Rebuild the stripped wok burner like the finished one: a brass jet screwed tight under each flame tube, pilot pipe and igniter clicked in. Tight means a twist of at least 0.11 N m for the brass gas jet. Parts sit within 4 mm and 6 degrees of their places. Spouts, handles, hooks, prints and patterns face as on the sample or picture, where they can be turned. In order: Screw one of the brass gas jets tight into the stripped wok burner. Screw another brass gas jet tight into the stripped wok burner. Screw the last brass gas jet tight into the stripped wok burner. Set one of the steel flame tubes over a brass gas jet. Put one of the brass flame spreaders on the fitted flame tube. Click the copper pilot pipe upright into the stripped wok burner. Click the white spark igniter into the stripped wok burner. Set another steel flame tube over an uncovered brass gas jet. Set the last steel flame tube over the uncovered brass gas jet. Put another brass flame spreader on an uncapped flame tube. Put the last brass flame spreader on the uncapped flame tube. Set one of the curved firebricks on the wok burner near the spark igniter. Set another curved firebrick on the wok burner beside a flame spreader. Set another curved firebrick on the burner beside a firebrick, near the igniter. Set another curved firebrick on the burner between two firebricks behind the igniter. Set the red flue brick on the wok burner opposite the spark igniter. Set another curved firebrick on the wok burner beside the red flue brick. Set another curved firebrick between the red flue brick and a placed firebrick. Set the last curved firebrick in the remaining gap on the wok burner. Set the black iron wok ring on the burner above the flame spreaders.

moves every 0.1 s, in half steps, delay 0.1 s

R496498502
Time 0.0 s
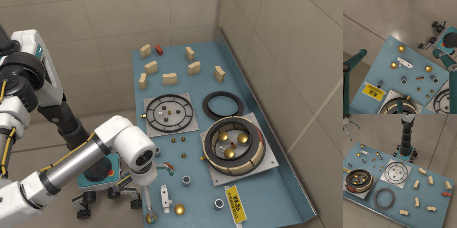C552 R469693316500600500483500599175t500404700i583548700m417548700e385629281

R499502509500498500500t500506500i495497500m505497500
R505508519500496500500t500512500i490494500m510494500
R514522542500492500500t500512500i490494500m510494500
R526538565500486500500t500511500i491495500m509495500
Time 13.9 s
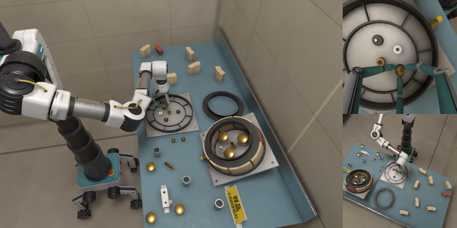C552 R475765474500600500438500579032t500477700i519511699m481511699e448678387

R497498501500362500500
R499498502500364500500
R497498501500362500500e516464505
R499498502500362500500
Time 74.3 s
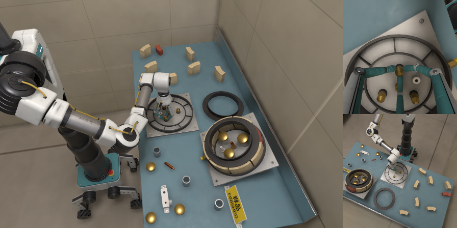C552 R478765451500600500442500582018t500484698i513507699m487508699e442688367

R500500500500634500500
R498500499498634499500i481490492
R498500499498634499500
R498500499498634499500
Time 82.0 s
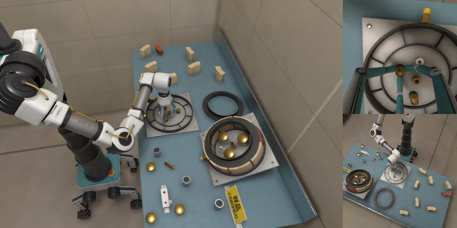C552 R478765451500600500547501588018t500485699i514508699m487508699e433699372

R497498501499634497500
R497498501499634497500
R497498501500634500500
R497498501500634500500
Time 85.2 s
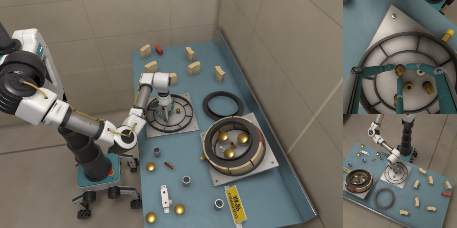C552 R478765451500600499470501596033t500477699i520511699m480512699e438692368

R499498502500364500500
R499498502500364500500
R496498502500362500500
R496496502500362500500
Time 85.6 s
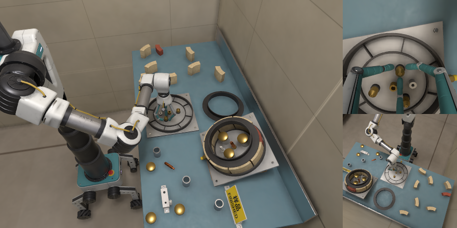C552 R479765451500600500410500544033t500477699i520511699m480512699e444685366

R497498501500362500500
R497498501499364502500e527454498
R499498502499364502500
R499496502500362500500
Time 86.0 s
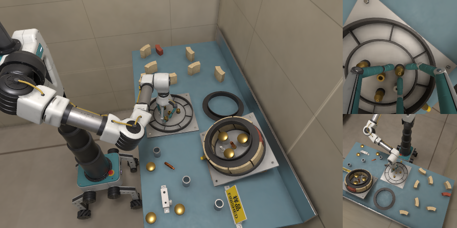C552 R478765451500600499411500454033t500477699i520511699m480512699e450675366

R499496502500362500500
R497498501500370500500t500502500i498499500m501499500
R497498501500410500500t500504500i496498500m503498500
hold
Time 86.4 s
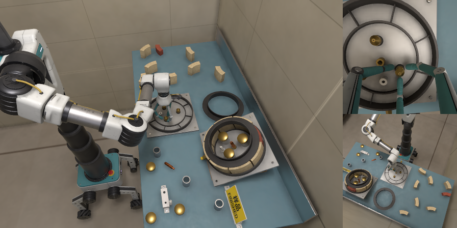C552 R478765450500600499461500408031t500478699i519511699m481511699e452671366

Rt500504500i496498500m503498500
Rt500504500i496498500m503498500
Rt500504500i496498500
Rt500499500i501500500m503498500
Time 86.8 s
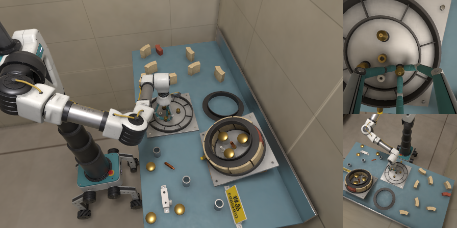C552 R478765451500600500472500404022t500482699i515509700m485509699e453669366

Ri501500500m503498501
Rt500503499i495497498m503498499
R499498502500508500500t500509498i489494497m508495497
R499498502500522500500
R499498502500552500500t500509497i489494496m509495496
R497498501500588500500t500509497i488492495m512493495
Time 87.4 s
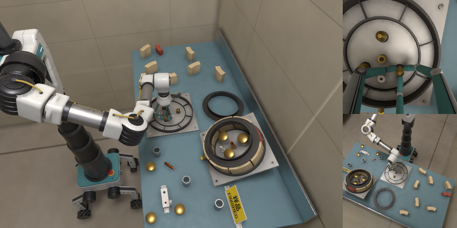C552 R478765451500600500464500407019t500484699i514508699m486508699e452670366

R497498501500618500500t500510497i487492495
R497498501500632500500
R497498501498636499500
R497498501498636499500t500511496i485491494m514492495
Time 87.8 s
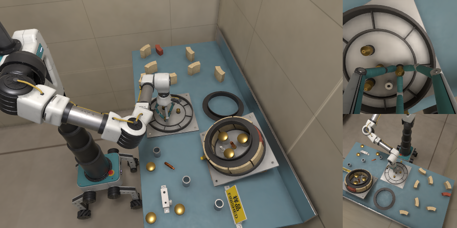C552 R478765450500600500413500450018t500484699i513508699m486508699e449676365

R497498501498636499500t500513496i483490493m516491494
R497498501500636500500t500514495i481489492m518490493
R497498501500636500500e477534503
R497498501498638499500
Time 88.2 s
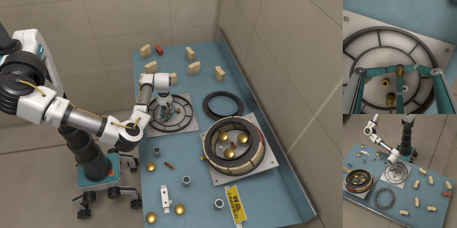C552 R478765451500600500402500519018t500485699i513508699m486508699e446682366

R499498502498638499500
R497498501498638499500
R497498501499636497500
R499498502499636497500
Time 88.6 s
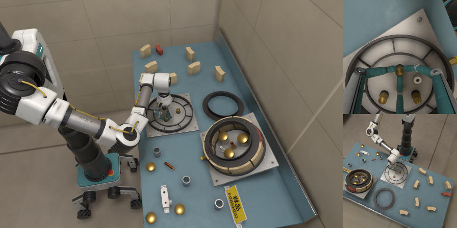C552 R478765451500600500456500590018t500485698i513508699m487508699e440690368

R499498502500636500500
R499498502500636500500
R497498501500638500500
R497498501498638499500t500509498i486492495m512494496
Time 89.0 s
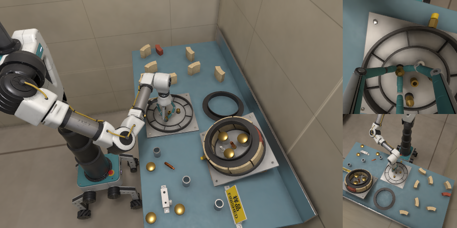C552 R478765451500600500525500597018t500485698i513508699m487508699e435696370

R497498501498638499500e461540530
R497498501498636499500t500511497i484491494m514492495
R497500501498636499500t500513496i482490493m516491494
R497500501498636499500t500513495i481490492m516490493
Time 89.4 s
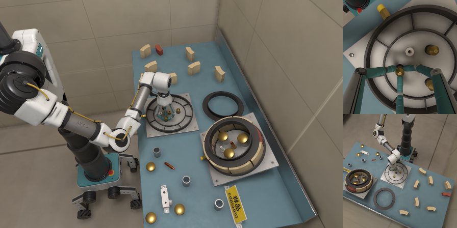C552 R478765451500600500588500547018t500485699i513508699m487508699e428703375

R497500501498636499500t500514495i480489492m517490493
R497500501498636499500e452530548
R498500499498636499500
R498500499498636499500
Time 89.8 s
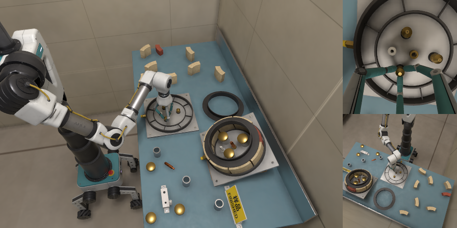C552 R478765451500600500591500459018t500485699i513508699m487508699e417711386

R497500501498614499500t500507498i490494496m509495497
R497500501498572499500t500501500i500501500m500501500
Rt500499500i501501500m499501500
Rt500499500i501501500m498501500
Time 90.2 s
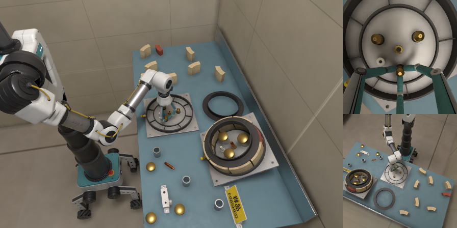C552 R478765451500600500553500415019t500484699i514509699m487509699e412713392

R498498499498478499500t500498500i501501500m498500500
R497498501500440500500t500498500i501502500m497501500e527490467
R499498502500408500500t500496500i503502500m497502500
R499498502500392500500i503502500
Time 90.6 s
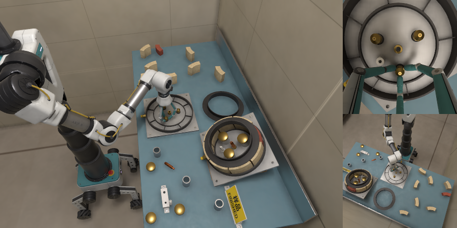C552 R478766451500600499561500421024t500482699i516510699m484510699e413713391

R499496502500388500500i503501500m498501500
R497496501502386501500t500498500
R497498501502408501500t500504501i496497500m503498501e538476460
R497498501502444501500i496497500
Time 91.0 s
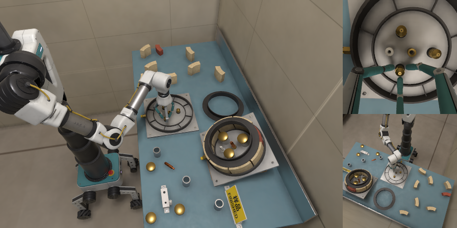C552 R479765450500600499598499482031t500478699i519512699m481511699e421708381

Rt500504500i496497500m503498500
R498496503500492500500t500506500i496497500m505497500
R496498502500496500500t500506500i500499500m505497500
Rt500501500
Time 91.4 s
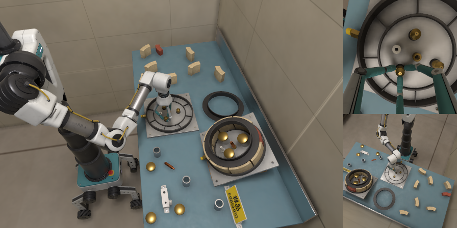C552 R478766451500600500600500500021t500484700i515509700m486509700e423707379

R499498502t500504498i494496498m505497498
Rt500510496i486492495m511493495
Rt500512496i484490494m513492494
Rt500512496
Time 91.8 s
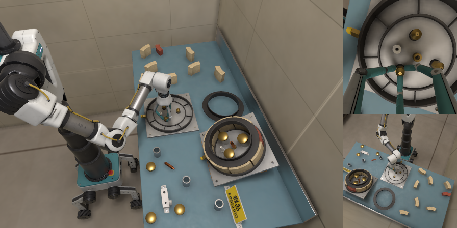C552 R478766450500600500600500500019t500484700i515509700m487508700e423707379

Rt500513496i484490494m515491494
R497498501500510500500t500515495i482489493m516490493
R497498501500520500500
R497498501500528500500m517490493
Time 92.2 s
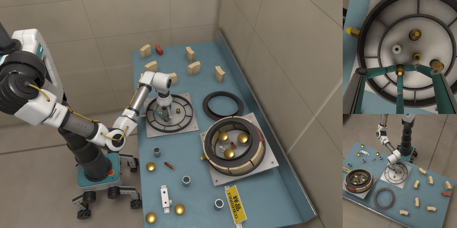C552 R478766450500600500600500499018t500485699i514509699m488508699e423707379

R499496502498530499500
R499496502498532499500
R498498503500532500500m515488493
R499498502500530500500
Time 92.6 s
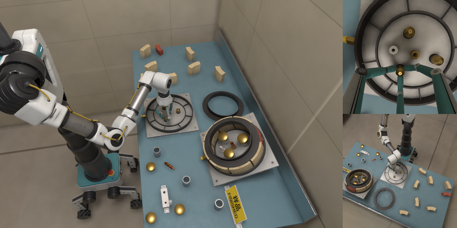C552 R478766450500600500598500479018t500485699i514509699m488509699e420709382

R499498502500530500500t500517494i480487491m517487492
R498498503500530500500t500519493i477486490m520486490
R498496503498532499500t500520493i475486489m522485490
R499496502498532499500
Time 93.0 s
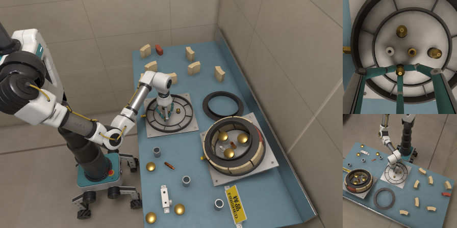C552 R478766450500600500593500464018t500485699i514508699m488508699e419710384

R499498502498532499500
R499498502500530500500i474488489m521484490
R499496502501530498500
R499496502501530498500i473490489m519482490e493504507
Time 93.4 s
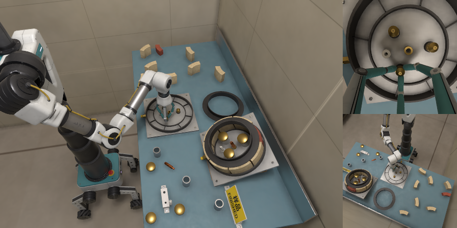C552 R478766450500600499585500447017t500485699i515506699m489509699e417711386

R499496502500532500500
R499498502500532500500
R499498502498530499500i472491489m518481490
R499498502498524499500
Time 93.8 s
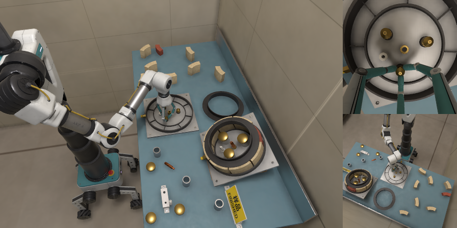C552 R478766450500600500572500431017t500485699i515506699m489509699e414712389

R499496502498518499500
R499496502500514500500
R499496502500512500500i472492489m518480490
R499498502500510500500
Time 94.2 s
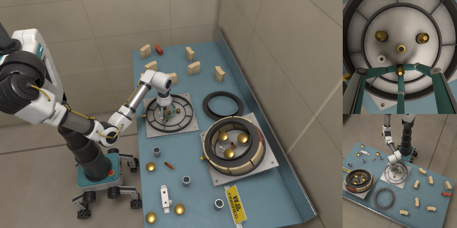C552 R478766450500600500565500424017t500485699i515506699m489509699e413713390

R497498501500498500500t501519493i471493489m517479490
hold
hold
Rt501519493i470494489m516478490
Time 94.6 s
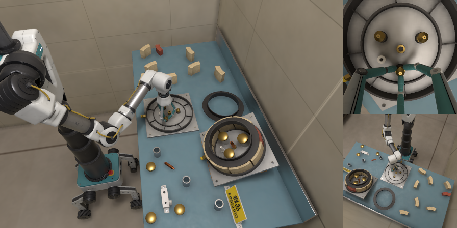C552 R478766450500600500565500424017t500485699i515506699m489509699e413713390

hold
R499498502500500500500t501513496i481495494m512487494
R499496502500496500500t500503499i495499499m503497499
R499494502500494500500t500499500i501500500m499500500
Rt500499500i501501500m498500500
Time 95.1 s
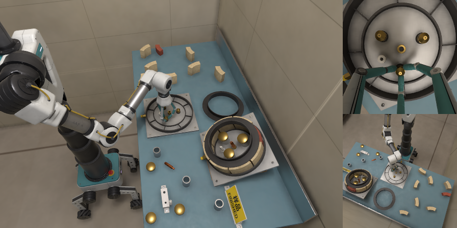C552 R478766450499600500566500425019t500484699i516506700m489510699e413713390

Rt500498500i501501500m498500500
Rt500498500i501502500m498500500
Rt500494500i504504500m494502500
Ri503504500m494502500
Rm494501500
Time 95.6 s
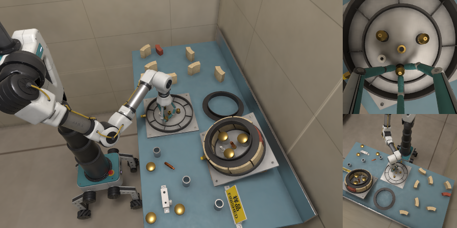C552 R478765451499600500567500426029t500479699i520510700m484511699e414712390

hold
R497488501
R496474500
R495448485
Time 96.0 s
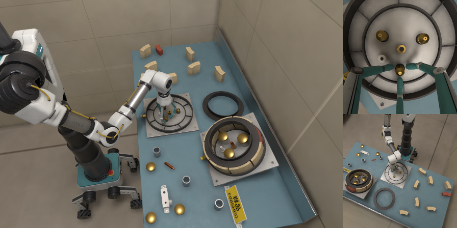C552 R478765450499600500567500426034t500477699i521511700m480512699e414712390

R491426464t500499500i500501500m499500500e519494465
R484426427498502499500t500493500i505504500m494503500e533488403
R476444389498504499500t500490500i508505500m491505500e534484352
R470470362e526474316
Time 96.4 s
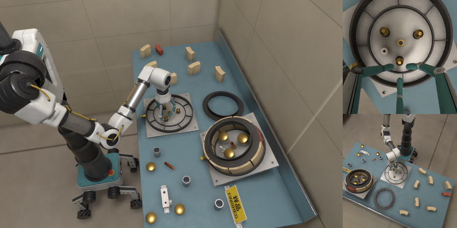C552 R477755445500600500567500426037t500475699i521512700m478512699e416712384

R467486351500504500500e517458299
R466494348m499501500e513434290
R465498350501504503500e508412292
R466508360e489416319
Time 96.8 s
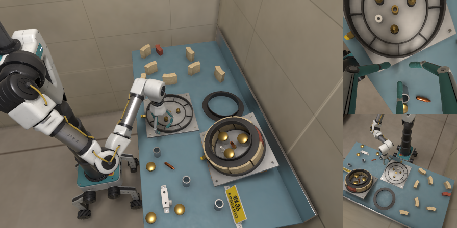C552 R472751420502600500565499424054t500467699i528516700m471517699e420705350

R468522375501504503500e465438359
R477532411
R485534448
R494526480
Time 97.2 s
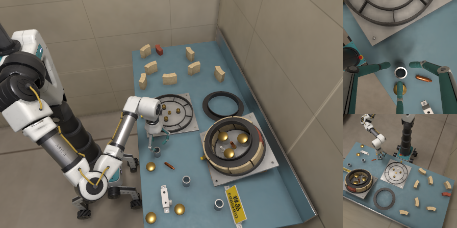C552 R467755397501600500564500423054t500467699i528516700m471517699e414694322

hold
hold
hold
R499508502
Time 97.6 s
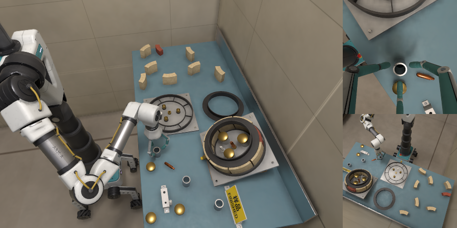C552 R467758395500600500564500423054t500467699i528516700m471517699e413694321

R499516502t500503500i497498500m502499500
R499522502t500505500i495497500m504497500
R499522502t500505500
R499518502t500505500i495497500m504498500
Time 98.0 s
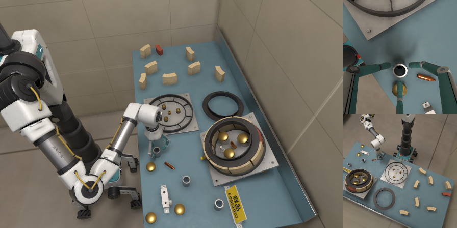C552 R467761395500600500564500423047t500470699i525514700m473515699e412695322

R499512502t500505500i495497500m504498500
Rt500505500i495497500m504498500
Rt500505500i495497500m504498500
R497498501t500500499i499499499m504498500
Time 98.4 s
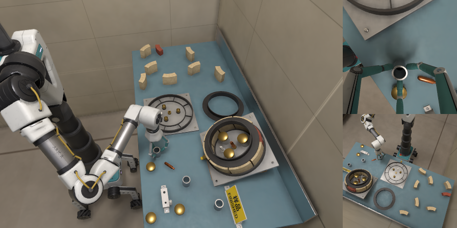C552 R467763395500600500564500423037t500475700i521512700m478513699e412695322

Rt500499500m501500500
Rt500505498i492495497m506497498
Rt500511498i486492496m510494497
R499490502m511494496
R499474502
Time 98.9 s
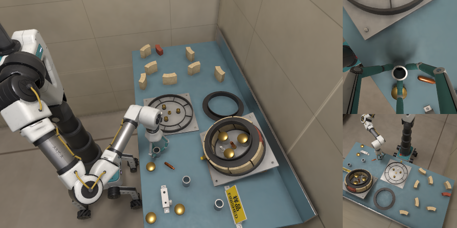C552 R467763395500600500564500423034t500476699i519511699m480512699e412695322

R499444502
R498408503t500510497i486491495m513493496e524468487
R499398528t500511497i484490495m514492496e549458500
R505416576t500513496i483489494m516491495e579456532
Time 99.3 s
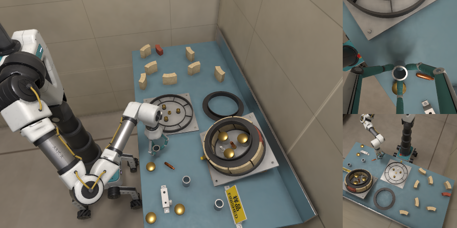C552 R467756395500600500564500423033t500477699i519511699m480512699e414693321

R509450620e596464568
R513474651499502502500i483490494e596480601
R514488661t500512497e580496622
R513494663e574490628
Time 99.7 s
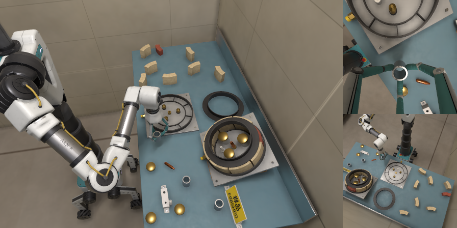C552 R469745411500600500563500423032t500478699i519511699m480512699e429688331

R513496663e563488630
R514496661501502498500e553488636
R513496663e537492642
R513496663e525492647
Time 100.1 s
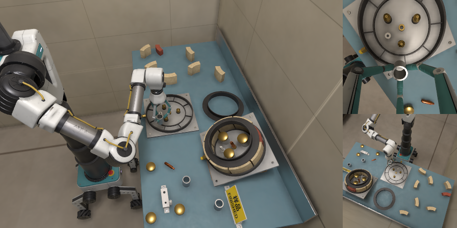C552 R472745443499600499562500422032t500478699i519511699m480512699e442686362

R511502654e516488643
R510514637501502498500e505488630
R507526603
R504534559
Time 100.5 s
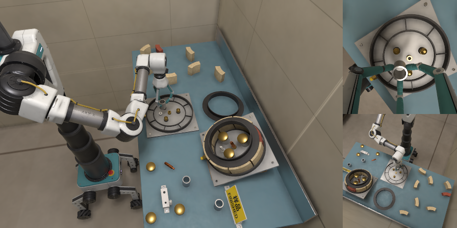C552 R475747469499600499562500421032t500478699i519511699m480512699e444684386

R501532522
hold
hold
hold
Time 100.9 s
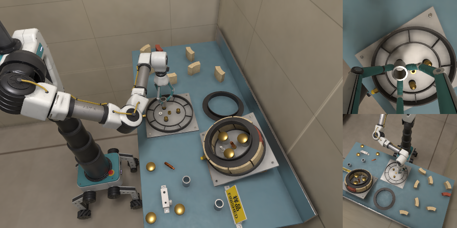C552 R475752474500600499562500421032t500478699i519511699m480512699e443685388

hold
R495508504
R494518506499500497500
R494530506
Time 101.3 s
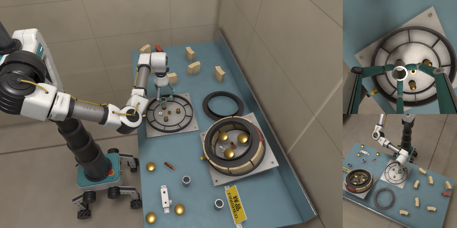C552 R475753474500600500562500421032t500478699i519511699m480512699e442686388

R497536505
R499534502
R499528502
R497516501
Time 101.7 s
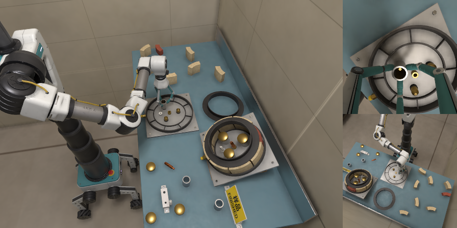C552 R475759474501600499562499421032t500478699i519511699m480512699e441688389

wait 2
Rt500509498i487492496m512494497
R497498501t500503499i495497499m504498499
Rt500499500i501500500m499500500
Rt500499500i501501500m499500500
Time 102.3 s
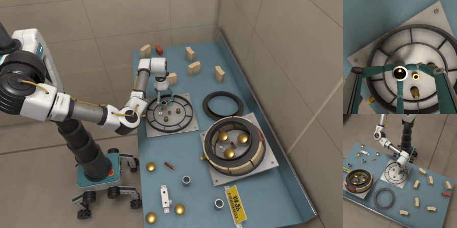C552 R475760474501600500562499421035t500476699i520512700m479513699e441688389

Rt500498500i501501500m498501500
Rt500498500i502501500m498501500
Rt500494500i506503500m495503500
Rm496502500
Rt500496500
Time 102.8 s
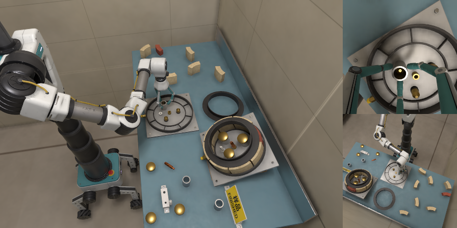C552 R475760474501600500562499421046t500471699i525515700m474515700e441688389

hold
R499490502
R499478502
R497458489e515486483
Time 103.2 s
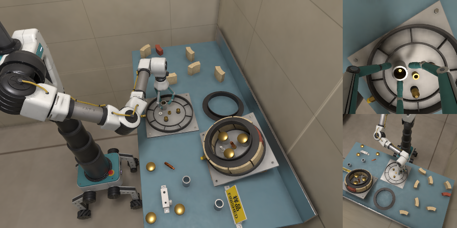C552 R475759474501600500562499421049t500470699i526516700m474516700e441688389

R491438464e519484458
R487438429t500494500i505502499m495503500
R480458391500498500500t500493500i506503499m494503500
R475482365i505503500
